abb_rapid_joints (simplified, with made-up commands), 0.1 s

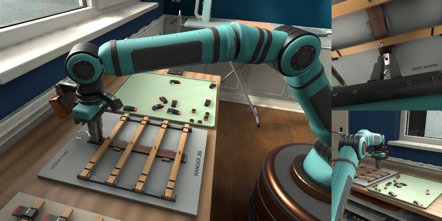R joints -17 39 58 0 82 25, 983 284 42, 1 0 -100, 13 99 0, 14. Base. Camera 739 763 467, 7 -83 -55, -99 -12 4
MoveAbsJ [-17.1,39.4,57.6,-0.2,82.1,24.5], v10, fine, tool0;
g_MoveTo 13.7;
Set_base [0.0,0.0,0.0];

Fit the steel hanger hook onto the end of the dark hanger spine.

MoveAbsJ [-17.1,39.5,57.0,-0.2,83.2,24.4], v30, fine, tool0;
g_MoveTo 0.2;
Set_base [0.1,0.0,0.0];
